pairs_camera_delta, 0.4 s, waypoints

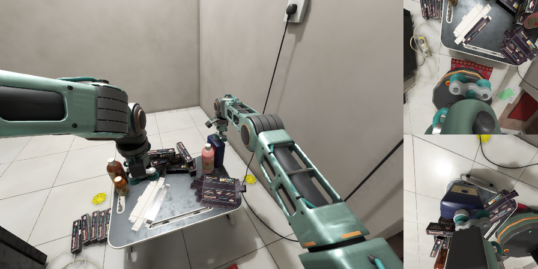R 97 19 858, 0 80 60, 80 36 -47, 0. L -160 122 453, 0 80 60, 95 -18 24, 40. Camera 987, 0 -80 -60

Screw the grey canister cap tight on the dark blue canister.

R: position x=-11 y=+15 z=-1 rotation rx=-1.6 ry=+29.9 rz=+21.1 | L: position x=+0 y=+0 z=+2 rotation rx=-0.1 ry=+0.0 rz=+0.0
